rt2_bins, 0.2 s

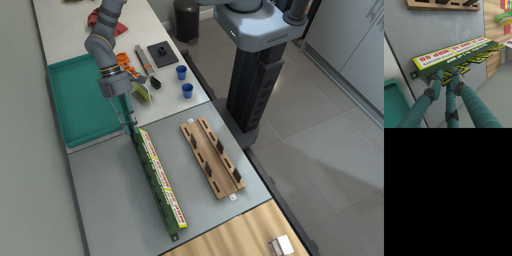R 630 257 967, 1 61 -80, -50 69 52, 22. Camera 632 765 1722, -22 -48 -85, -91 42 0

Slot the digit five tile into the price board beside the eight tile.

0 128 128 134 128 128 128 175
